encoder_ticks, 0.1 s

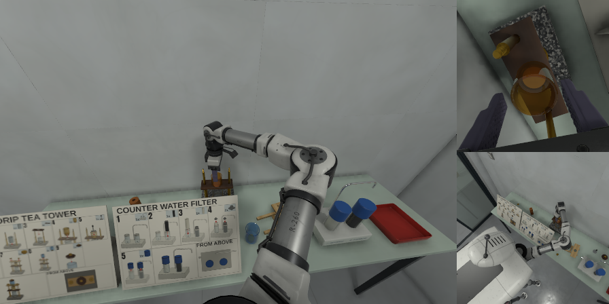R joints 38 106 -97 91 -74 84 146, 787 70 209, 0 -1 -100, -100 9 0, 62. Torso joints 672. Base. Camera 259 2 702, 82 2 -57, 2 -100 0
2479,3253,944,3082,1202,2999,3709,62,672,0,0,2048

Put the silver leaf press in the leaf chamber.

2512,3287,975,3071,1228,3032,3660,44,672,0,0,2048
